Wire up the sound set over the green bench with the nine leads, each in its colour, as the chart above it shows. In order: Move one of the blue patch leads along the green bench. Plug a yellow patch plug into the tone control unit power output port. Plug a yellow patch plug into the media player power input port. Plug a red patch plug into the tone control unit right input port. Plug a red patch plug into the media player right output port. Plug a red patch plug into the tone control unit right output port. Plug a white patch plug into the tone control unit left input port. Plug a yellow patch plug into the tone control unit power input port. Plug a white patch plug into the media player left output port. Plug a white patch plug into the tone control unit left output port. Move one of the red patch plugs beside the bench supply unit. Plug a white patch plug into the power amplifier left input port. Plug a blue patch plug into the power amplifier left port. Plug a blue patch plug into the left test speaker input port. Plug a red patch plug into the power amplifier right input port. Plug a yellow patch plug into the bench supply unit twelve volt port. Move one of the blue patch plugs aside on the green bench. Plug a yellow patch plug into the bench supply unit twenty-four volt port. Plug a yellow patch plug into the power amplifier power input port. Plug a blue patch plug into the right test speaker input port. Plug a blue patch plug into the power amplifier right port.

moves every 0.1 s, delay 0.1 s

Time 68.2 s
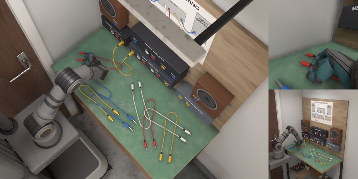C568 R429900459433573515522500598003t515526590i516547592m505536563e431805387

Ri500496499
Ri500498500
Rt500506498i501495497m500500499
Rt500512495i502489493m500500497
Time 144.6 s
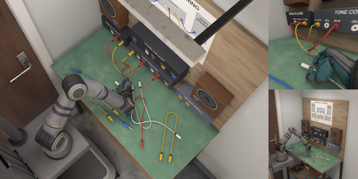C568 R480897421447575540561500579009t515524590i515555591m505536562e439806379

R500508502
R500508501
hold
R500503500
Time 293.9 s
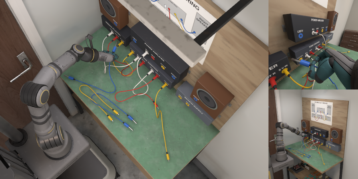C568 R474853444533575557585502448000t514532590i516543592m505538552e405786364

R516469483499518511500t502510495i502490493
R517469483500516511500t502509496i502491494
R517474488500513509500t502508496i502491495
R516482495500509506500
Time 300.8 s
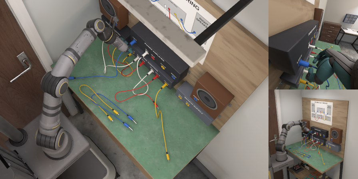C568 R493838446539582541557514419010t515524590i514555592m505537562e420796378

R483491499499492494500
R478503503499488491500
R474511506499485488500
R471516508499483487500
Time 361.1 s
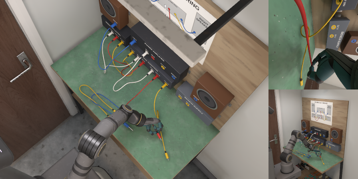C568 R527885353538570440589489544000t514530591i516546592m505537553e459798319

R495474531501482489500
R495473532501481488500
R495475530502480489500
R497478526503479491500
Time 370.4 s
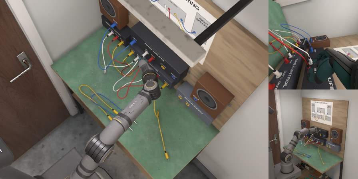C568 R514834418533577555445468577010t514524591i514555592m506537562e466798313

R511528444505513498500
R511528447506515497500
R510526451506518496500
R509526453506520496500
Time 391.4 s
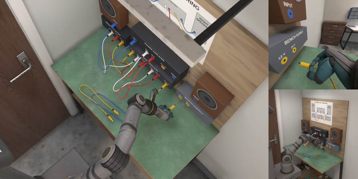C568 R541872378547575547560512421000t515528590i516542592m506538553e480805306

R509496512501497501500
R508500508
R505500505
R503500503
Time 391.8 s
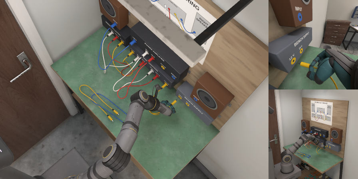C568 R544871382544575550563514424000t515528590i516542592m506538553e481807308

hold
hold
hold
R503500501501501499500
R505500502502501498500
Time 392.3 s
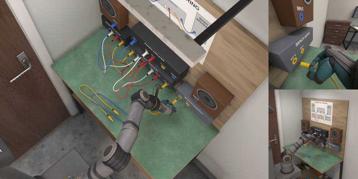C568 R544871383544575550563514424000t515528590i516542592m506538553e482808308

R506500503502501497500
R506500503502501497500
R505500503
R504500504
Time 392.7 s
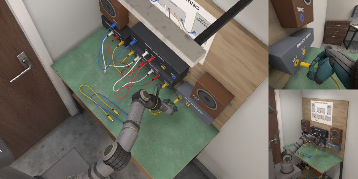C568 R546871384547572551562514423000t515528590i516542592m506538553e482809309

R504499504
R505499503
R505500503
R505500505t501510495i502490493
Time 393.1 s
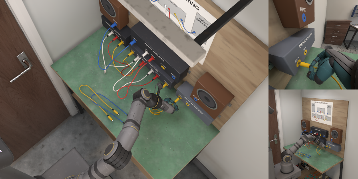C568 R547871385547572551562514423000t514528590i516542592m506538553e482810311

R506501506t502512494i503488491
R506501508t502514493i503487490
R507501508t503516492i504485489
R508501509t503517491i504484487
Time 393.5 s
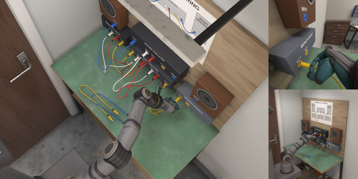C568 R548871386547572551562514423000t514528590i516542592m506538553e483812312

Rt503519489i504482485
Ri504482486
R504501503
R503500501
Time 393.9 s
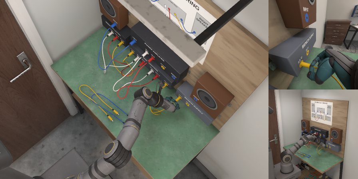C568 R549871387548572551562514423000t514528590i516542592m506538553e483813313

R501500499
R500500498
hold
hold
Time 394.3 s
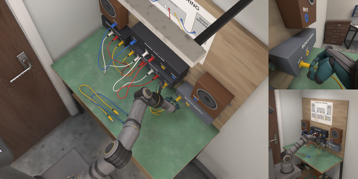C568 R549871386547572551562514423000t514528591i516542592m506538553e483811312

R500500499t503516492i504485488m500500499
Rt502512495i503489492
Rt501510495i502490492
Ri502490493
Rt501507496i501495495m500500502
Rt500501499i499505498m500498506
Rt500496500i498512499m500499506
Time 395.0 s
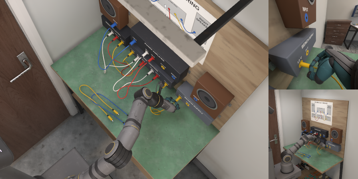C568 R549871386547572551562514423000t514528591i516542592m506538552e483811312

Rt500495500i498513500m499499508
Rt500495501
Rt500498500i499504500
Rm500500502
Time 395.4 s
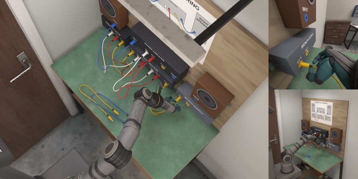C568 R549871386547572551562514423009t514524590i515555591m505536561e483811312

R500498499i500499500m500501502
R497491496
R493484493
R489482491497497500500
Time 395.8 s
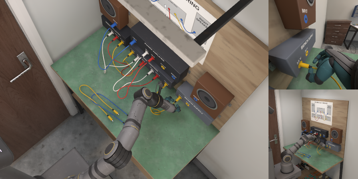C568 R548869385547572551562514423010t514524590i514555592m505537563e482811311

R486486492493493500500m500500499
R484494493489489500500
R483499494486487501500
R482503494485485501500
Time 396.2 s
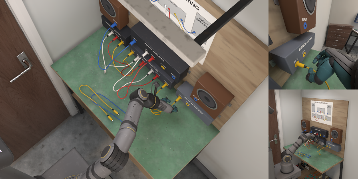C568 R543865383543576549569507428010t514524590i514555592m505537562e480805307

R481504495484485500500
R481504495484484500500
R481504495484485500500
R481504495484485500500
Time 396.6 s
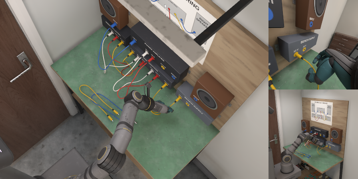C568 R536867381535585540581494442010t514524590i514555592m505537562e477801305

R481505495484485500500
R481505495484484500500
R481505495484485500500
R480505495484485500500
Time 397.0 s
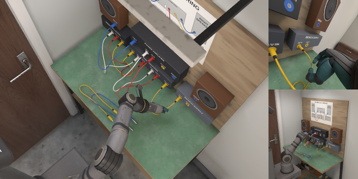C568 R529869379529591529591484461010t514524590i514555592m505537562e475799304

R480505496484485499500e496496497
R480505496484485499500
R481505496484485499500
R480504496484485499500
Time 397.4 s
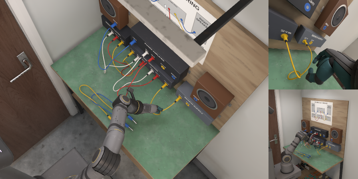C568 R521871377526595515596477482010t514524590i514555592m505537562e473797303

R480505496484485499500
R480505496484485499500
R480506496483485499500
R480506496483485499500
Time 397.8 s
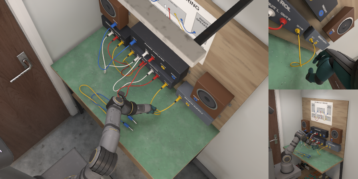C568 R514873375526597501596474505010t514524590i514555592m505537562e471795303

R480506497484485499500
R479506497484485499500
R479506497484486498500
R479507497483486498500
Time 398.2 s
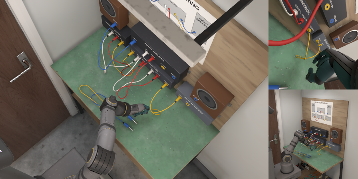C568 R508875373529595488594475525010t514524590i514555592m505537562e468794303

R479507497483486498500
R479507497483485498500
R479506497484485498500
R479507497484485498500
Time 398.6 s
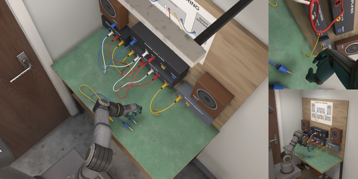C568 R500877372535590475587479546010t514524590i514555592m505537562e467794305

R480507497484486498500
R480507497483486498500
R480507497483486498500
R482507497484486497500
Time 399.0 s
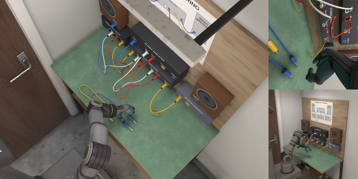C568 R492880370544582463575490566010t514524590i514555592m505537562e465794307

R485509497486487497500
R488515497490491498500
R490521497494495499500e508513513
R494522498497498500500
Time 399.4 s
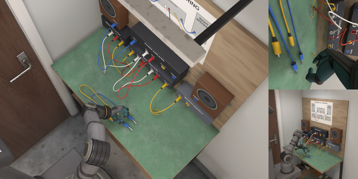C568 R487883369552574457564498576010t514524590i514555592m505537562e465795310

R497518499
R500511500
R500507500
R501503500
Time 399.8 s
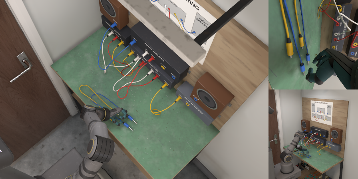C568 R486889369553573457564500577010t514524590i514555592m505537562e468799314

hold
hold
R501507500
R501513500
R500517500
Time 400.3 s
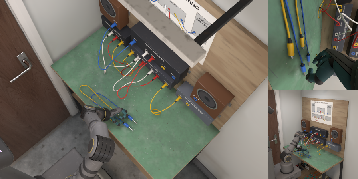C568 R486890369553573457564500577010t514524590i514555592m505537562e468800315

R500515500
R500512500
R501511499
R501509499
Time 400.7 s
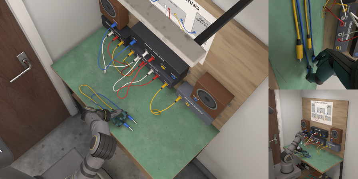C568 R486896369553573457564500577010t514524590i514555592m505537562e469804318

R501508499
hold
R501502499
hold
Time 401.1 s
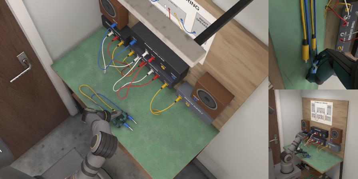C568 R486899369553573457564500577010t514524590i515555592m505537562e470805320

Rt501505500i501495500
hold
hold
Ri500495500
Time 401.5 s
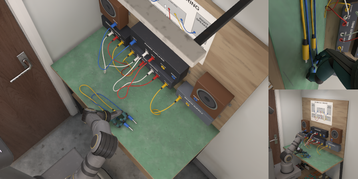C568 R486899369553573457564500577006t514527590i515553592m505537562e470805320

Ri500495500
Rt500501500i500495500
Rt500502500i501495500
Rt500503500i501495500
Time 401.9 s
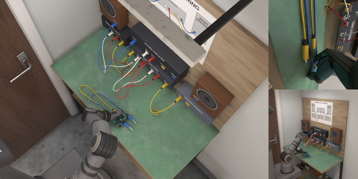C568 R486899369553573457564500577002t515529590i515549592m505537562e470805320

Rt500504500i501495500
Rt500501500i500497500
Rt501506497i501493496m500500499
Rt502513492i503487491m500500497
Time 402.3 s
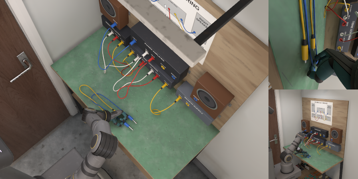C568 R486899369553573457564499577000t515531591i516546592m505537562e470805320

Rt503518488i504482487
Rm500500497
R500499499t502516490m500500497
R499495500
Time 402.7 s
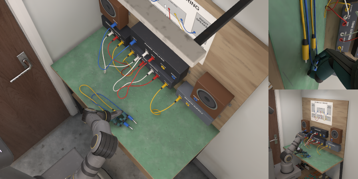C568 R486899369553573457564500577000t515533589i516545591m505537559e470805320

R498489501m500500497
R496482503t502512493i503487492
R495479504t501508496i502491495m500500498
R495477504t501507497i502492496m500500498
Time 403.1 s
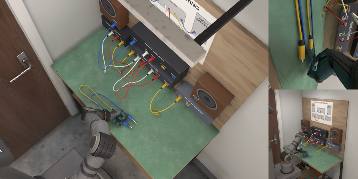C568 R485896369553573457564500577000t515532589i516544591m505537556e469803318

R497481503m500500498
Rm500501498
hold
R500499500
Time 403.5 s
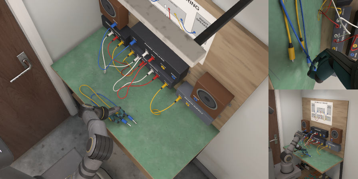C568 R484890371553573457563500577000t515532590i516544592m505537554e467800316

hold
hold
hold
hold
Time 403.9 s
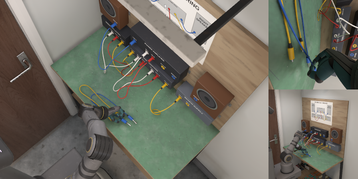C568 R483889371553573457564500577000t515532590i516544592m505538553e467800316

R498496495502499502500
R494492491504497505500e498487483
R488488484506495508500e493478471
R483489479507494509500
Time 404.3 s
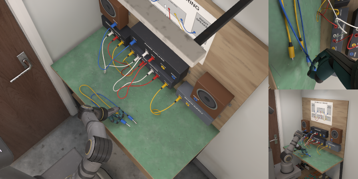C568 R482888370552575459563500578000t515532590i516544592m505538553e466798314

R481498475507495510500
R483509475506496509500
R491520483504497506500t501509495i502491494
R499525492t501508496i502492495
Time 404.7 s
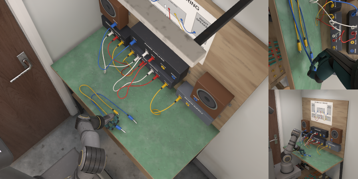C568 R475888361545584470557499582000t515532590i516544592m505538553e461790303

R503524498
R504519500500500501500
R503514501
R503511501
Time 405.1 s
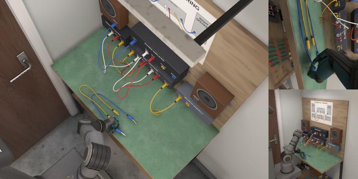C568 R476896360543585471556500583000t515532590i516544592m505538553e465793306

R502508501
R502505500
hold
R501501500
